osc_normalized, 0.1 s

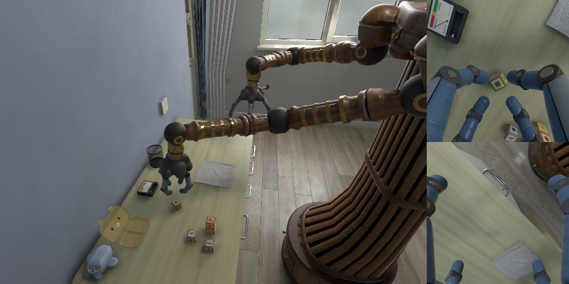R 585 -220 939, 0 0 -100, 0 100 0, 195, tips 0 -110 179, 109 0 179, 0 109 179, -109 0 179. L 859 284 852, 14 -5 -99, -33 -94 0, 48, tips 0 34 179, 33 0 179, 0 -34 179, -34 0 179. Camera 543 968 1588, 17 -80 -57, -98 -20 -2

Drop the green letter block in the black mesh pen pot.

[0.000, 0.000, 0.000, 0.000, 0.000, 0.000, -1.00, 0.000, 0.000, 0.000, 0.000, 0.000, 0.000, 0.000, 0.000, 0.000, 0.000, 0.000, 0.000, -0.015, 0.041, -0.041, 0.028, 0.052, -0.094, 0.51, 0.000, 0.000, 0.000, 0.000, 0.000, 0.000, 0.000, 0.000, 0.000, 0.000, 0.000, 0.000]
